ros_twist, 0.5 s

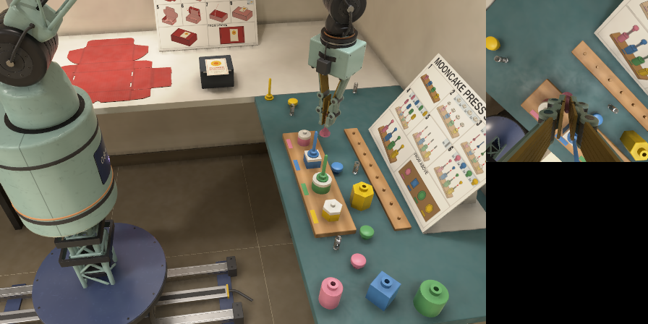R 789 -17 917, 2 0 -100, 60 -80 1, 8. Base. Camera 417 -946 1627, 10 73 -67, 99 -14 0

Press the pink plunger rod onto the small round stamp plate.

twist: {linear: {x: -0.101, y: 0.028, z: 0.035}, angular: {x: 0.00, y: 0.00, z: 0.00}}
gripper: {position: 0.000}
cmd_vel: {linear: {x: 0.000, y: 0.000}, angular: {z: 0.000}}
